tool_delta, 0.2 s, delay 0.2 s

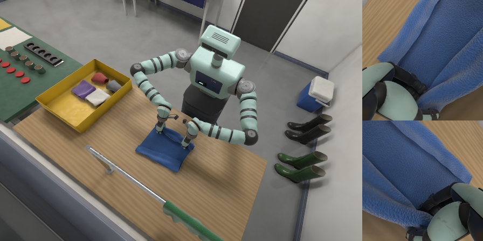R -25 991 528, 18 94 28, -51 34 -79, 15, tips 13 24 104, 18 52 105, 3 52 105. L 130 991 436, 18 94 29, 51 -34 79, 14, tips 13 -24 105, 18 -52 105, 3 -50 105. Base. Camera 1832, 8 85 52, 100 -10 0

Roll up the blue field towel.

R500499497529500500499t500501500i500500500m500499500 L499501497471499500498t500498500i500501500m500500500 B500500500
